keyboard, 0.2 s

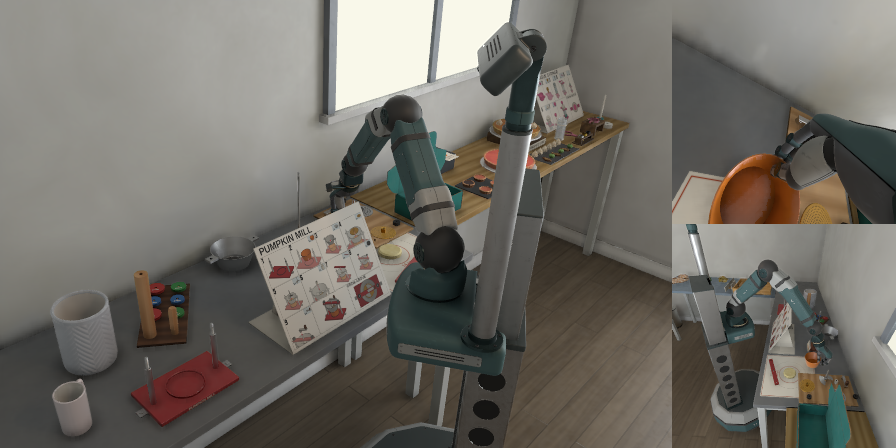R 33 971 1772, 8 98 -20, -37 22 91, 0, tips 15 40 123, 24 51 125, 6 50 125. Base. Camera 1039, 1 48 87, 100 -2 0

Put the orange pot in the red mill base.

> r43
